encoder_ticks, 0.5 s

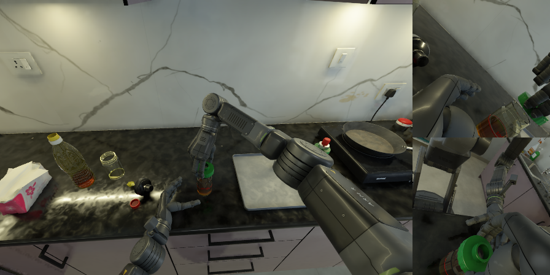R joints 74 5 -67 48 100 -106 -103, 480 -22 144, 0 -1 -100, -85 53 0, 52, tips 16 14 124, 23 82 125, 6 81 125, -10 43 56, -22 42 51. L joints -10 13 -27 109 -44 -15 137, 436 46 72, 57 -81 -13, -82 -58 0, 96, tips 15 12 123, 21 -106 124, 4 -106 125, -12 -107 122, -28 -105 102. Torso joints 382. Base. Head -3 40. Camera 77 -4 624, 76 -4 -64, -5 -100 0
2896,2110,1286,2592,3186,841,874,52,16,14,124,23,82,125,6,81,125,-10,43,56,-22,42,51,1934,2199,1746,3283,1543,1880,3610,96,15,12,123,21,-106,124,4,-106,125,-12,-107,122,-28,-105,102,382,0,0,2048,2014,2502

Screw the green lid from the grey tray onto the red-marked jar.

2906,2129,1222,2670,3180,901,916,38,19,57,110,21,59,121,6,58,119,-10,43,56,-22,42,51,1968,2158,1731,3240,1531,1875,3599,78,15,0,124,21,-91,126,4,-91,125,-12,-92,122,-28,-96,106,382,0,0,2048,2015,2501
